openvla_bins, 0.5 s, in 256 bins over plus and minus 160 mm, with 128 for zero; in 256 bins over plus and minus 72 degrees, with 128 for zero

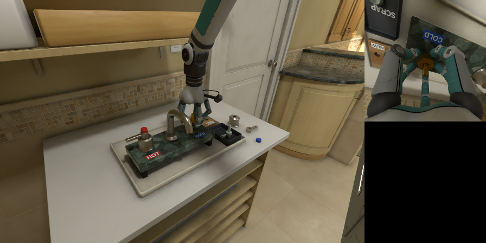R 41 -4 714, 0 86 51, -100 2 -3, 46, tips 0 -31 146, 30 -9 147, 18 25 147, -18 25 147, -29 -10 146. Base. Camera 469, 0 -86 -51

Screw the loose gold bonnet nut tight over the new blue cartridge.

128 128 128 128 86 103 75 128 128 128 128 128 128 128 128 128 128 128 128 128 128 128 128 128 128
